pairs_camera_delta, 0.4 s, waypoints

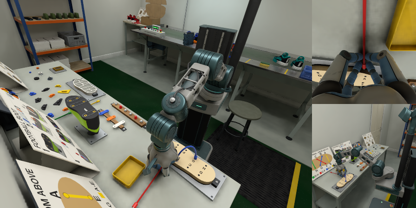R 28 252 674, 4 70 71, -21 -69 69, 19, tips 0 -17 158, 18 0 158, 0 21 158, -21 0 158. Base. Camera 609, 7 -82 -57

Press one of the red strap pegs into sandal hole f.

position x=+0 y=+0 z=+0 grip=-19 thumb thumb_x=+0 thumb_y=+9 thumb_z=-4 index index_x=-13 index_y=+0 index_z=-6 middle middle_x=+0 middle_y=-15 middle_z=-6 ring ring_x=+14 ring_y=+0 ring_z=-6 | base forward=+0 left=+0 turn_left=+0.0
